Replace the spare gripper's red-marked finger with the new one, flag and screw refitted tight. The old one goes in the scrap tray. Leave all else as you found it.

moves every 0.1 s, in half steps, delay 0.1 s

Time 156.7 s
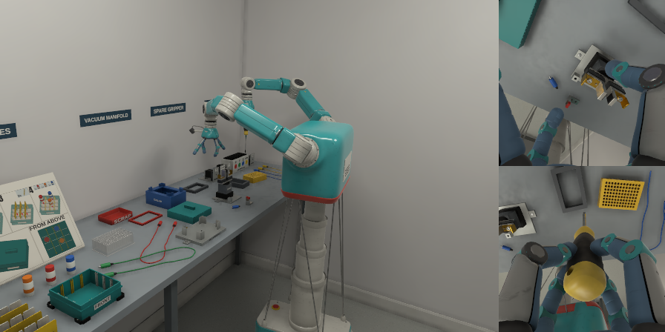C516 R498585768500600500598500522023t500485623i520500622m500521622r482500622e568537790 L456612696499600499421500561063t500538623i597500608m500462623r404500609e484547631

R482498440500392500500t502530479i458499464m509460468r536499471e463510481 L451470449502420499500
R480498440498392501500t502530479i458499464m509460468r536499471 L460474458500434500500
R481498442499390503500t502530479i458499464m509460468r536499471 L473482469500456500500
R484498443501390502500t502530479i458499463m509460467r536499470 L487488484500476500500
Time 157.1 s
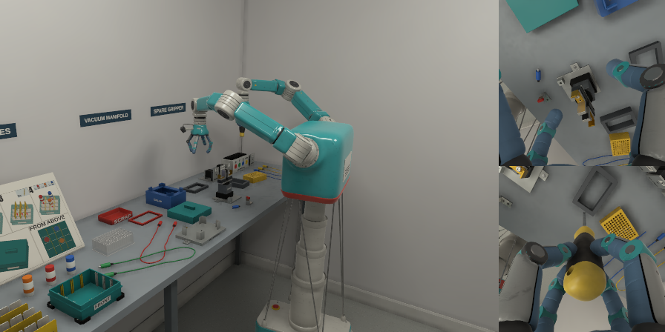C516 R493586755500600499551501586023t500485623i520500622m500521622r482500622e560539786 L445607687500600500401500511064t500539623i597500608m500461623r404500609e483544626

R484496443501392502500t502530479i458499463m509460467r536499470 L496494493500490500500
R484498443500392500500t502530479i458499464m509460468r536499471e465512471
R485498445500390500500t502530479i458499464m509460468r536499471e465510468
R484498443498390501500t502530479i458499464m509460468r536499471
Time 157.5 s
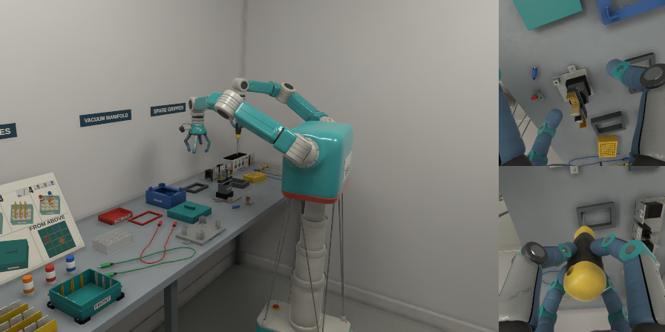C516 R489586743500600499473501596023t500485623i520500622m500521622r482500622e552542781 L444606685501600500400501504064t500539623i597500608m500461623r404500609e483544624

R482498444499392503500t502530479i458499464m509460468r536499471
R483498446501392502500t502530479i458499464m509460468r536499471
R484496448501390502500t502530479i458499464m509460468r536499471
R484500448498390501500t502530479i458499464m509460468r536499471
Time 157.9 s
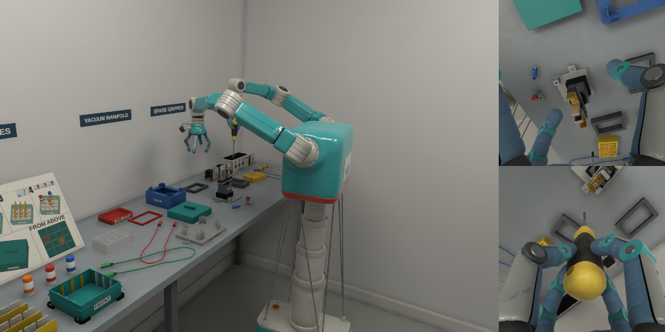C516 R485586732500600499411501546023t500485623i520500622m500521622r482500622e544546774 L444606685501600500400501504064t500539623i597500608m500461623r404500609e483544624

R483502450498392501500t502530479i458499464m509460468r536499471e472512460
R486510460501410502500t502530479i458499464m509460468r536499471
R491520471501440502500t502530479i458499464m509460468r536499471
R497532481500470500500t502530479i458499464m509460468r536499471
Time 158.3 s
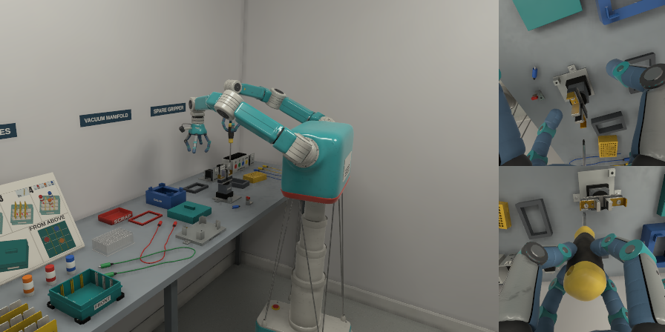C516 R481588722501600499403500477023t500485623i520500622m500521622r482500622e538549766 L444606685501600500400501504064t500539623i597500608m500461623r404500609e483544624

R498538492500490500500t502530479i458499464m509460468r536499471
R501536497t502530479i458499464m509460468r536499471
R503524501t502530479i458499464m509460468r536499471
R503512501498500501500t502530479i458499464m509460468r536499471
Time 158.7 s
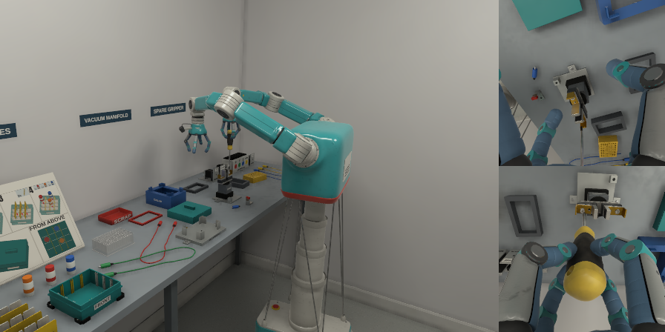C516 R480596721501600499405501468023t500485623i520500622m500521622r482500622e535554765 L444606685501600500400501504064t500539623i597500608m500461623r404500609e483544624

Rt502530479i458499464m509460468r536499471
R504498498500500500500t502530479i458499464m509460468r536499471
Rt502530479i458499464m509460468r536499471
Rt502530479i458499464m509460468r536499470
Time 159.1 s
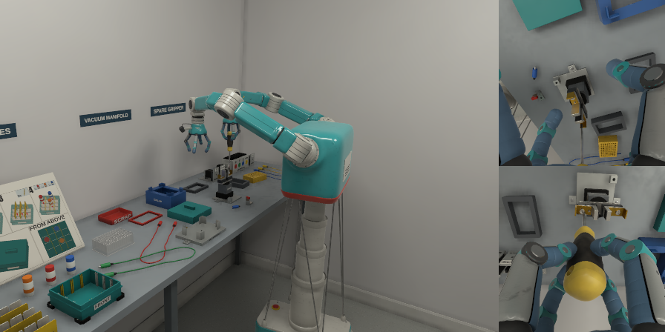C516 R481597721501600498405500468023t500485623i520500622m500521622r482500622e535555766 L444606685501600500400501504064t500539623i597500608m500461623r404500609e483544624

R504498498503500501500t502530479i458499464m509460468r536499470 Lt500498500i499500501m500503500
R505500497505500502500t502530479i458499464m509460468r536499470 Lt500494499i497500503m500509498r501500501
R505504497505498502500t502530479i458499464m509460468r536499470 Lt500498500i500500501m500503500r500500499
R504506498t502530479i458499464m509460468r536499470 Lt500495499i498500502m500507499r501500500
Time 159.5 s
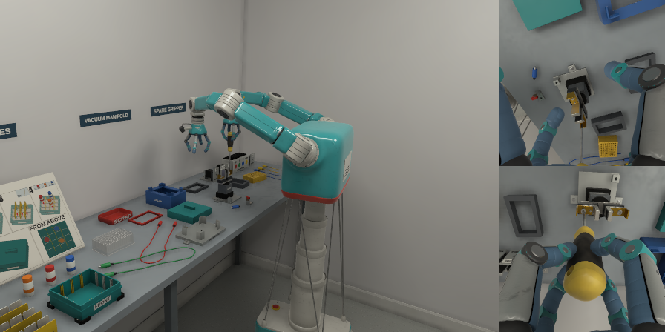C516 R481598720500600501405501468023t500485623i520500622m500521622r482500622e535554766 L444606685501600500400501504056t500535622i596500609m500466622r405500609e483544624

R503508501t502530479i458499464m509460468r536499470 Lt500502501i501500499m500497501r498500498
R502508499t502530479i458499464m509460468r536499470 Lr498500498
R502506499t502530479i458499464m509460468r536499470 Lr498500498
R504506498t502530479i458499464m509460468r536499470 Lt500501500r498500498
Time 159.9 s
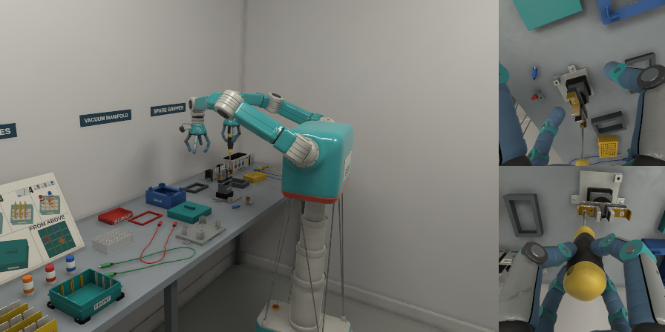C516 R481600720500600501405501468023t500485623i520500622m500521622r482500622e535555766 L444606685501600500400501504058t500536623i595500610m500465623r407500611e483544624

R504504498500528500500t502530478i458499464m509460468r536499470 Lr498500498
R502504499500574500500t502530479i459499465m509460468r536499471 Lr498500498
R501504497499608498500t502530478i459499465m509460468r536499470
R501504497499620498500t502530479i459499465m509460468r536499471 Lr498500498
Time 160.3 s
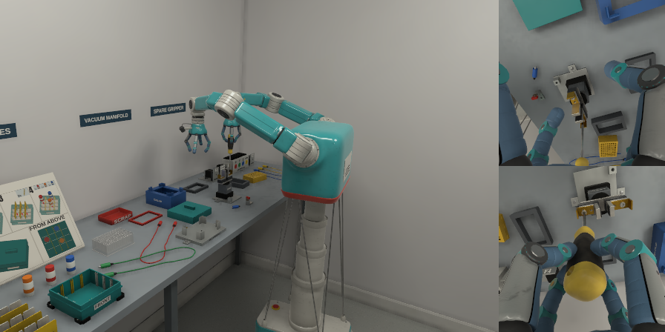C516 R481601720500600501400500502023t500485623i520500622m500521622r482500622e535555766 L444606685501600500400501504060t500537623i595500610m500464623r408500613e483544624

R503504496499622498500t502530479i458499465m509460468r536499471e505480493 Lr498500498
R501504497502622499500t502530479i458499464m509460468r536499470
R499504498502622499500t502530478i458499464m509460468r536499470
R499502498500620500500t502530478i459499465m509460468r536499470 Lr496500497
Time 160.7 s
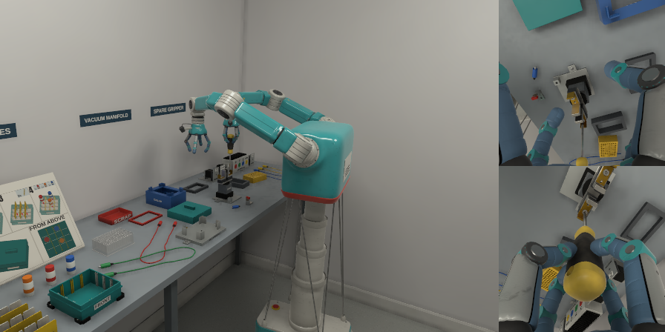C516 R481601719501600501439500580023t500485623i520500622m500521622r482500622e536551765 L444606685501600500400501504060t500537623i595500610m500464623r410500614e483544625

R499502498499620498500t502530479i459499465m509460468r536499470
R499502498499622498500t502530479i459499465m509460468r536499470
R500502500500622500500t502530479i458499464m509460468r536499470e508480494 Lr497500497
R500502500500622500500t502530479i458499465m509460468r536499470 Lr497500497
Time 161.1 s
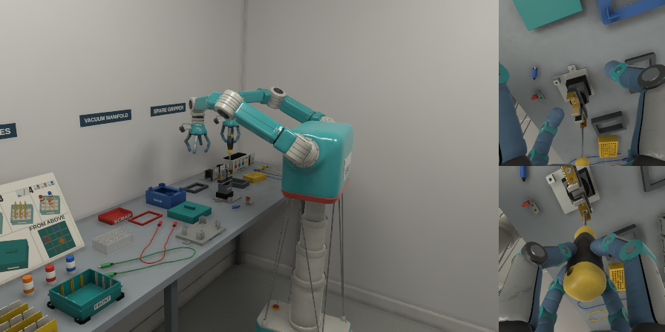C516 R480601719501600499524501597023t500485623i520500622m500521622r482500622e537548763 L444606685501600500400501504060t500537623i595500610m500464623r407500611e483544625

R500502500500622500500t502530479i459499465m509460468r536499470 Lr497500497
R499502503500622500500t502530479i459499465m509460468r536499470
R501504502499620498500t502530479i459499465m509460468r536499470e510476488
R501504502499620498500t502530479i458499464m509460468r536499470
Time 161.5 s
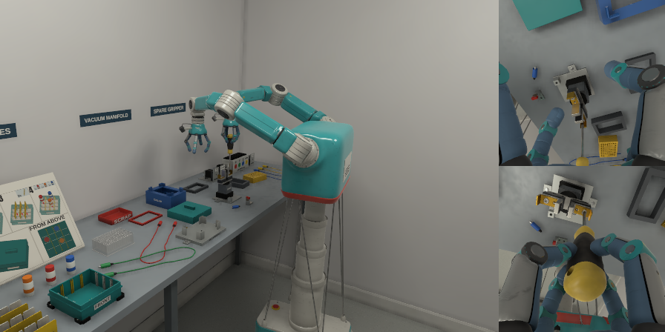C516 R480601719500600498591501542023t500485623i520500622m500521622r482500622e539543762 L444606685501600500400501504060t500537623i595500610m500464623r407500611e483544625

R501502502500622500500t502530479i458499464m509460468r536499470
R501502502500622500500t502530479i459499465m509460468r536499470
R504504503499622498500t502530479i459499465m509460468r536499470
R504504503499622498500t502530479i458499465m509460469r536499471e510474477
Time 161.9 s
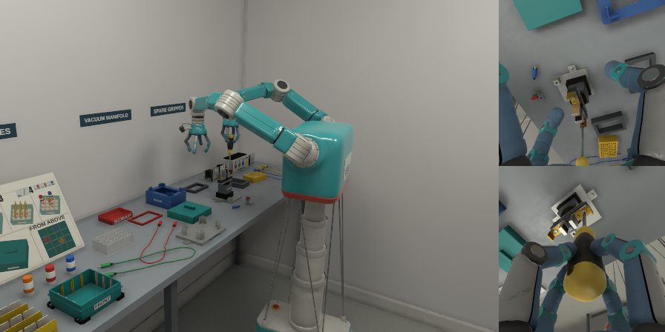C516 R480601720498600499590501456023t500485623i520500622m500521622r482500622e541538758 L444606685501600500400501504060t500537623i595500610m500464623r407500611e483544624

R504504503500620500500t502530479i458499464m509460468r536499470
R504504500500620500500t502530479i458499464m509460468r536499470
R504504500500622500500t502530479i459499465m509460468r536499470
R504504500500622500500t502530479i459499465m509460468r536499470
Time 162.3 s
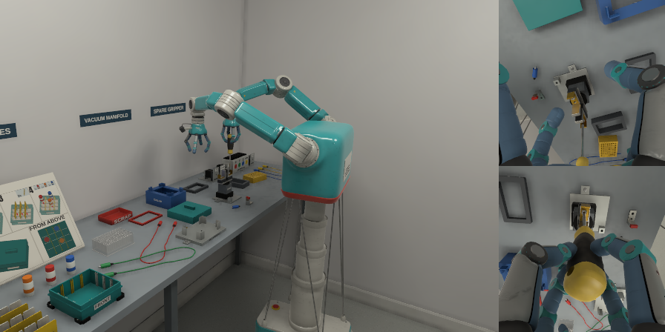C516 R480601720498600500522501402023t500485623i520500622m500521622r482500622e544532753 L444606685501600500400501504060t500537623i595500610m500464623r407500611e483544625

R504504500499594498500t502530479i459499465m509460468r536499470
R503504501499548498500t502530479i458499465m509460469r536499471
R501504502500514500500t503530479i458499464m509460468r535499470
Rt503530479i459499465m509460469r535499471
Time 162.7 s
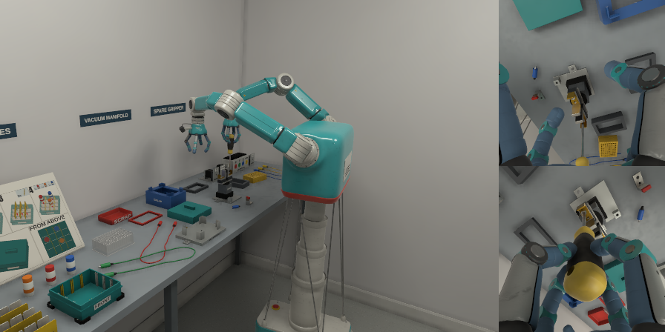C516 R480601721499600501468501405023t500485623i520500622m500521622r482500622e545529749 L444606685501600500400501504060t500537623i595500610m500464623r407500611e483544625

Rt503530479i459499465m509460468r536499470
R502498499500474500500t503530479i458499465m509460469r536499471
R500490500500426500500t503530479i458499465m509460469r536499471
R499486498500392500500t503530478i458499464m509460468r535499470
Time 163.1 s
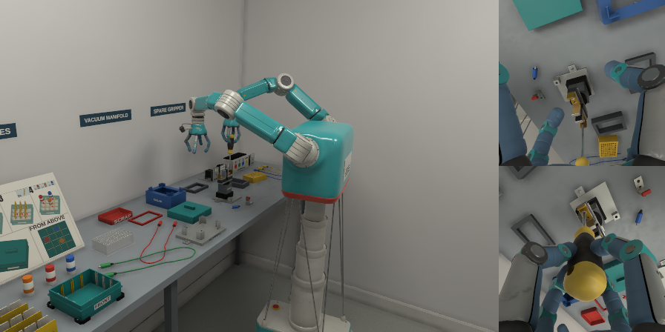C516 R481601721499600501482501402023t500485623i520500622m500521622r482500622e545529749 L444606685501600500400501504060t500537623i595500610m500464623r407500611e483544625

R499486498500382500500t503530478i458499463m509460468r535499470
R501492497500380500500t503530478i458499463m509460468r535499471e491520523
R501496497501380502500t503530479i458499464m509460469r535499471
R501496497501380502500t503530479i458499464m509460469r535499471
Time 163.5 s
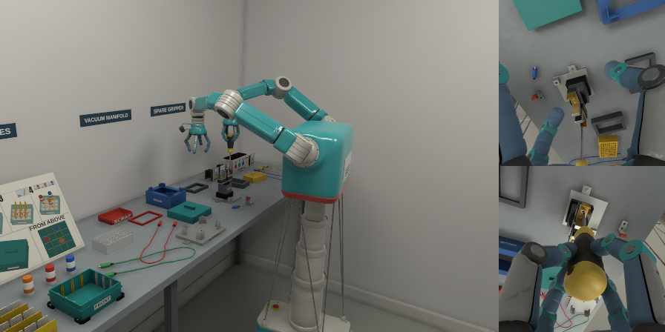C516 R480599720499600499565500424023t500485623i520500622m500521622r482500622e543534755 L444606685501600500400501504060t500537623i595500610m500464623r407500611e483544624

R501496497500380500500t503530478i458499463m509460468r535499471
R502496495500380500500t503530478i458499463m509460468r535499471
R502498495500380500500t503530478i458499463m509460468r535499471
R504498495500380500500t503530479i458499464m509460469r535499471
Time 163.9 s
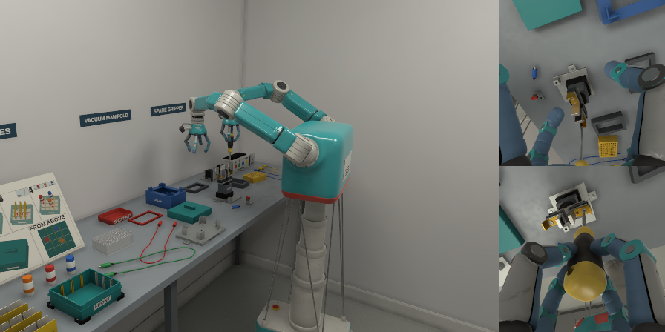C516 R480599720500600498600500503023t500485623i520500622m500521622r482500622e541539759 L444606685501600500400501504060t500537623i595500610m500464623r407500611e483544624

R505496497500380500500t503530479i458499464m509460469r535499471e493518508
R505496497501380502500t503530478i458499463m509460468r535499471
R505496497501380502500t503530478i458499463m509460468r535499471
R506498499500380500500t503530478i458499463m509460468r535499471
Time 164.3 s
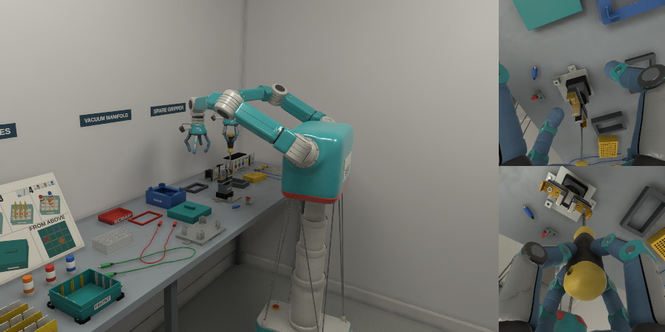C516 R480599719501600499561501580023t500485623i520500622m500521622r482500622e539544762 L444606685501600500400501504060t500537623i595500610m500464623r407500611e483544624

R504498500500382500500t503530478i458499463m509460468r535499471
R504498500500380500500t503530478i458499463m509460468r535499471
R504496500500380500500t503530478i458499463m509460468r535499471e492514502
R504496500500380500500t503530478i458499463m509460468r535499471
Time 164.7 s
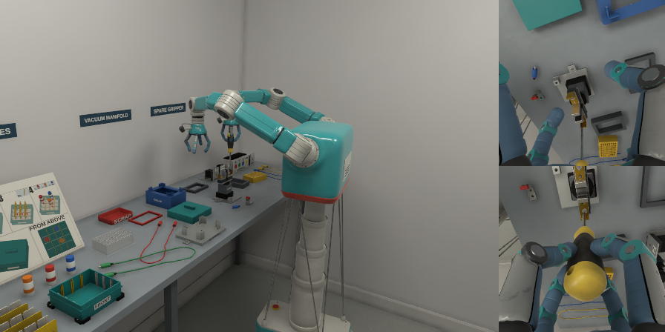C516 R481599719502600499476501597023t500485623i520500622m500521622r482500622e537549764 L444606685501600500400501504060t500537623i595500610m500464623r407500611e483544624

R505496502501380502500t503530478i458499463m509460468r535499471
R504498503501380502500t503530478i458499463m509460468r535499471
R502500504500380500500t503530478i458499463m509460468r535499471
R503504501500380500500t503530478i458499463m509460468r535499471
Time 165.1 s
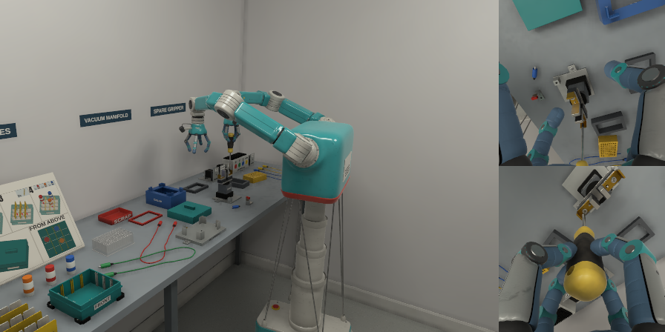C516 R481599720501600501409501542023t500485623i520500622m500521622r482500622e536552765 L444606685501600500400501504060t500537623i595500610m500464623r407500611e483544624

R503508501502380499500t503530478i458499463m509460468r535499471e496516505
R502508499500434500500t503530478i458499463m509460468r535499471
R502504499500528500500t503530478i458499464m509460469r535499471
R502502499500596500500t503530479i458499464m509460469r535499471
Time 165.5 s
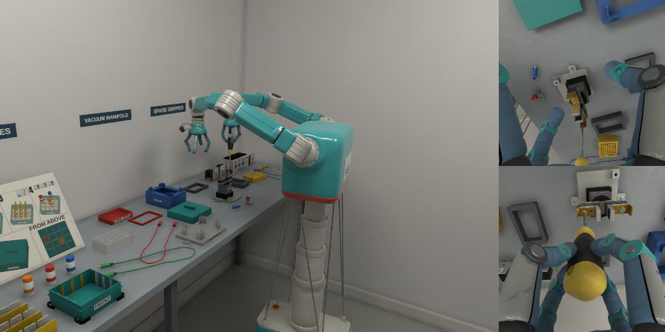C516 R481601720501600501401501484023t500485623i520500622m500521622r482500622e535556766 L444606685501600500400501504060t500537623i595500610m500464623r407500611e483544624

R501502497500618500500t503530479i458499464m509460469r535499472
R501500497500622500500t503530479i458499464m509460468r535499471
R503500496500622500500t503530478i458499463m509460468r535499471e505480493
R501500497499624498500t503530478i458499463m509460468r535499471
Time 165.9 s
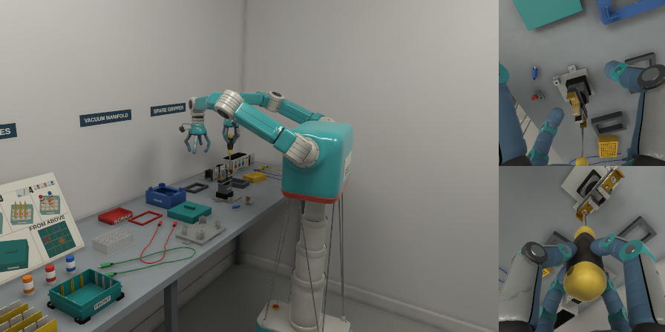C516 R481601720501600500423501563023t500485623i520500622m500521622r482500622e536553765 L444606685501600500400501504060t500537623i595500610m500464623r407500611e483544624

R499500498499624498500t503530479i458499464m509460469r535499472
R499500498500622500500t503530478i458499463m509460468r535499471
R499500498500620500500t503530478i458499463m509460468r535499471
R500500500499620498500t503530478i458499463m509460468r535499471e507478492
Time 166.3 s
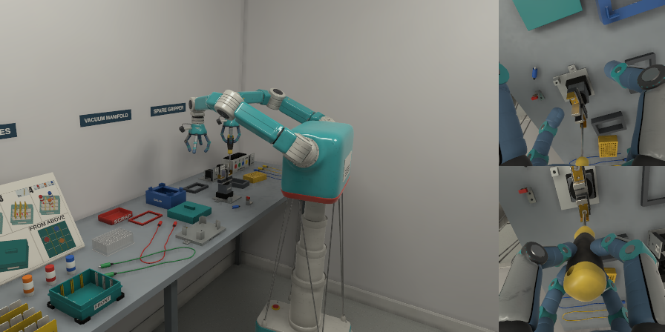C516 R481601719501600499502501600023t500485623i520500622m500521622r482500622e537550764 L444606685501600500400501504060t500537623i595500610m500464623r407500611e483544624

R500500500499620498500t503530479i458499464m509460469r535499472
R500500500500622500500t503530479i458499464m509460469r535499472
R500500500500620500500t503530479i458499464m509460469r535499472
R500500500499620498500t503530478i458499463m509460468r535499471
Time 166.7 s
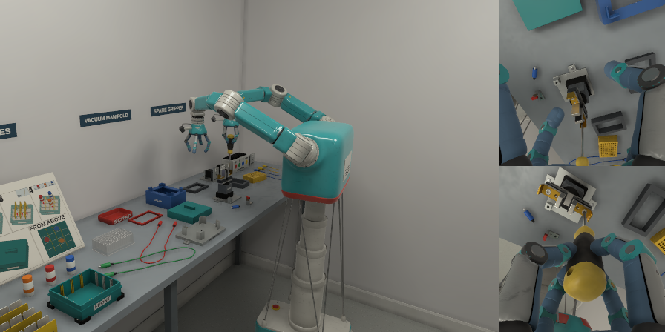C516 R480601719500600498580501561023t500485623i520500622m500521622r482500622e538545762 L444606685501600500400501504060t500537623i595500610m500464623r407500611e483544625

R501500502499620498500t503530478i458499463m509460468r535499471e510476485
R501502502500620500500t503530479i458499464m509460469r535499472
R503502501500620500500t503530479i458499463m509460468r535499471
R503502501500620500500t503530479i458499464m509460469r535499472
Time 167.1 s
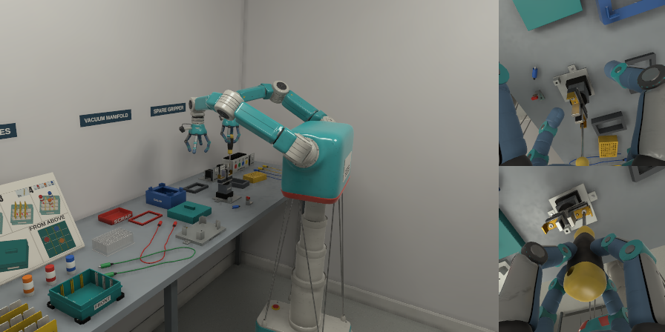C516 R480601720499600499597501476023t500485623i520500622m500521622r482500622e541540760 L444606685501600500400501504060t500537623i595500610m500464623r407500611e483544625

R504502503499620498500t503530479i458499464m509460469r535499472
R504502503499620498500t503530478i458499463m509460468r535499471e512472476
R504502500500620500500t503530479i458499463m509460469r535499472
R504502500500620500500t503530478i458499463m509460468r535499471
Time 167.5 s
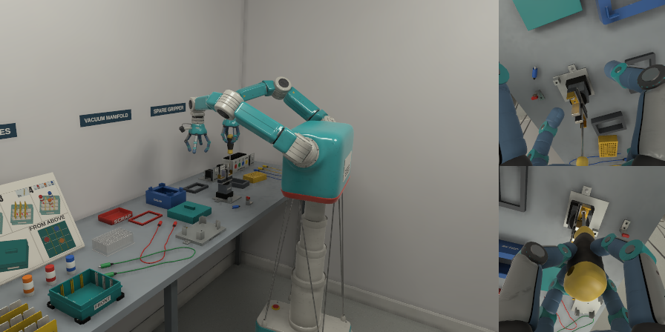C516 R480601721499600500542501409023t500485623i520500622m500521622r482500622e543534755 L444606685501600500400501504060t500537623i595500610m500464623r407500611e483544624

R504502500500620500500t503530478i458499463m509460468r535499471
R503502501500594500500t503530479i458499464m509460469r535499472
R503500501500546500500t503530479i458499464m509460469r535499472
Rt503530478i458499463m509460468r535499471
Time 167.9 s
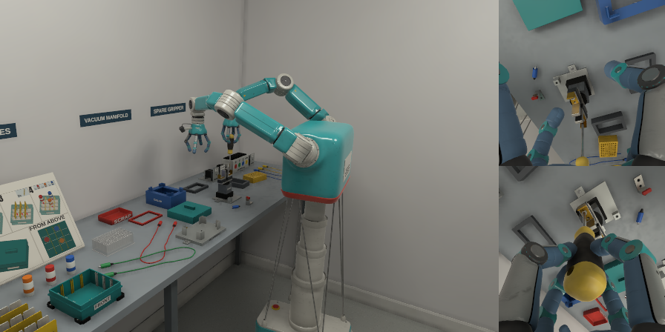C516 R480601721499600501469501405023t500485623i520500622m500521622r482500622e545530749 L444606685501600500400501504060t500537623i595500610m500464623r407500611e483544625

R502502499t503530478i458499463m509460468r535499471
Rt503530478i458499463m509460468r535499471
R502496499500472500500t503530479i458499464m509460469r535499472
R501488497500424500500t503530479i458499464m509460469r535499472
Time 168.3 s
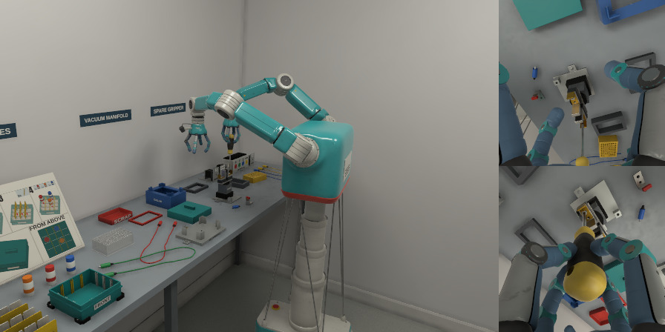C516 R481601721499600501470501405023t500485623i520500622m500521622r482500622e545529749 L444606685501600500400501504060t500537623i595500610m500464623r407500611e483544625

R499486498500392500500t503530478i458499463m509460469r535499472
R499488498500382500500t503530478i458499463m509460469r535499472
R499494498501380502500t503530478i458499463m509460469r535499472
R501496497501380502500t503530479i458499463m509460469r535499472
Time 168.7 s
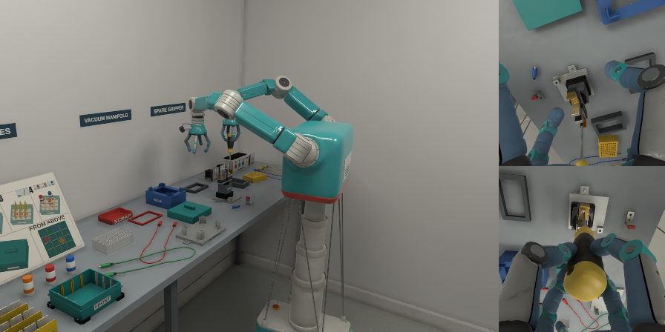C516 R480599720499600500546500411023t500485623i520500622m500521622r482500622e543533754 L444606685501600500400501504060t500537623i595500610m500464623r407500611e483544624

R501496497500380500500t503530478i458499463m509460469r535499472e491522518
R503496496500380500500t503530478i458499463m509460469r535499472
R502496495500380500500t503530478i458499463m509460469r535499472
R503496496500380500500t503530478i458499463m509460469r535499472
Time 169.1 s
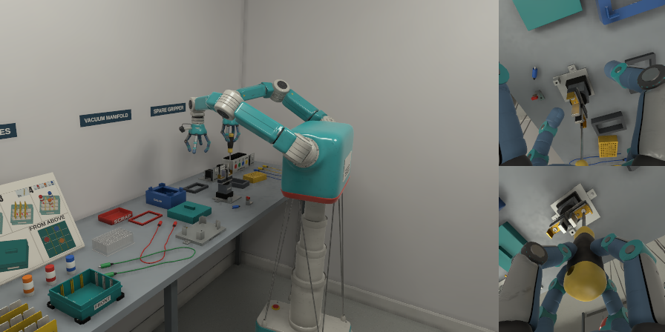C516 R480599720499600499598501480023t500485623i520500622m500521622r482500622e541538759 L444606685501600500400501504060t500537623i595500610m500464623r407500611e483544624

R503498496500380500500t503530478i458499463m509460469r535499472
R505498497501380502500t503530478i458499463m509460469r535499472
R505496497501380502500t503530478i458499463m509460469r535499472e493518508
R505496497500380500500t503530478i458499463m509460469r535499472
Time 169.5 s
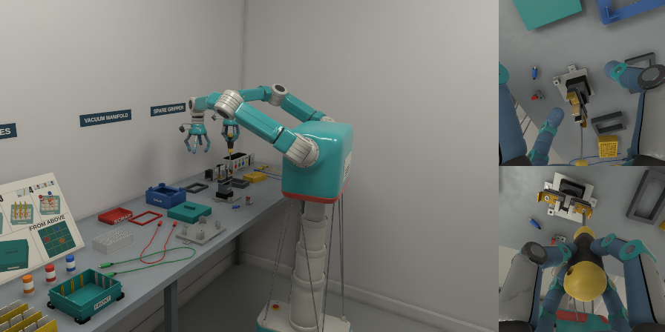C516 R480600719500600498577501564023t500485623i520500622m500521622r482500622e539544762 L444606685501600500400501504060t500537623i595500610m500464623r407500611e483544624

R505496497500380500500t503530478i458499463m509460469r535499472
R504498500500380500500t503530478i458499463m509460469r535499472
R504498500500380500500t503530478i458499463m509460469r535499472e494516505
R504496500500380500500t503530478i458499463m509460469r535499472
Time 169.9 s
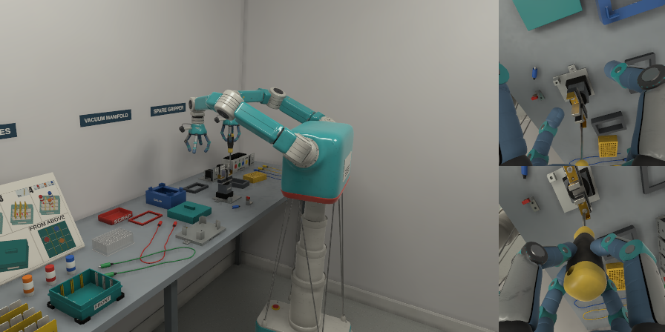C516 R481599719502600499498501600023t500485623i520500622m500521622r482500622e537548764 L444606685501600500400501504060t500537623i595500610m500464623r407500611e483544624

R504496500501380502500t503530478i458499463m509460469r535499472
R505498502501380502500t503530478i458499463m509460469r535499472
R504498503500380500500t503530478i458499463m509460469r535499472
R502500504502382499500t503530478i458499463m509460469r535499472
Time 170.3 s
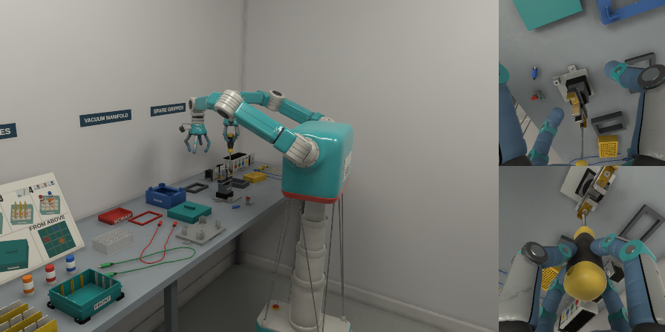C516 R481599720501600500421501561023t500485623i520500622m500521622r482500622e536552765 L444606685501600500400501504060t500537623i595500610m500464623r407500611e483544624

R503504501500382500500t503530478i458499463m509460469r535499472e496514505
R503508501500380500500t503530478i458499463m509460469r535499472
R501506502500432500500t503530478i458499463m509460469r535499472
R502502499500528500500t503530479i458499464m509460469r535499472
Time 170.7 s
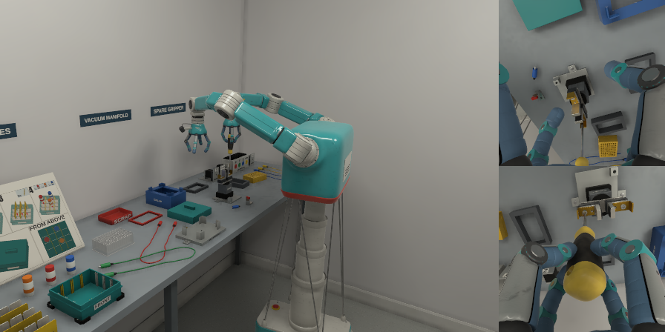C516 R481601720501600501402501481023t500485623i520500622m500521622r482500622e535556766 L444606685501600500400501504060t500537623i595500610m500464623r407500611e483544624

R503502496500596500500t503530478i458499463m509460469r535499472
R503502496500618500500t503530478i458499463m509460469r535499472
R501502497502622499500t503530478i458499463m509460469r535499472
R501500497499622498500t503530478i458499463m509460469r535499472e505480493
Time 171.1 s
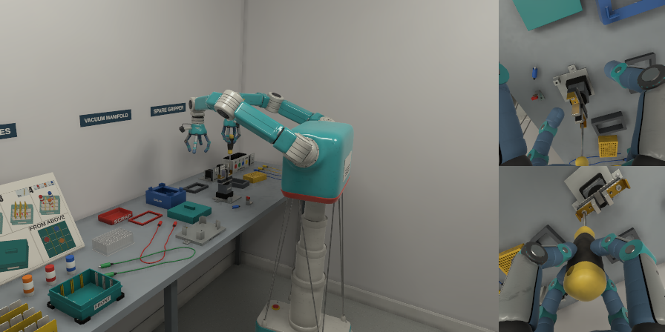C516 R481601720501600501411501545023t500485623i520500622m500521622r482500622e535555766 L444606685501600500400501504060t500537623i595500610m500464623r407500611e483544624

R501500497500624500500t503530479i458499464m509460469r535499472
R501500497500624500500t503530478i458499463m509460469r535499472
R501500497500622500500t503530478i458499463m509460469r535499472
R499500498499620498500t503530478i458499463m509460469r535499472
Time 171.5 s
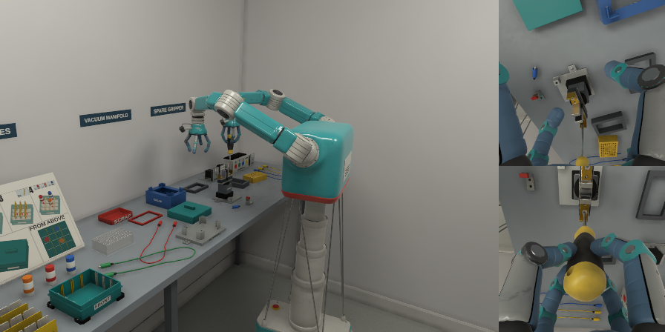C516 R481601719501600499480501598023t500485623i520500622m500521622r482500622e536551765 L444606685501600500400501504060t500537623i595500610m500464623r407500611e483544625

R499500498499622498500t503530478i458499463m509460469r535499472
R500500500500622500500t503530478i458499463m509460469r535499472e509478491
R500500500500620500500t503530478i458499463m509460469r535499472
R500500500499620498500t503530478i458499463m509460469r535499472
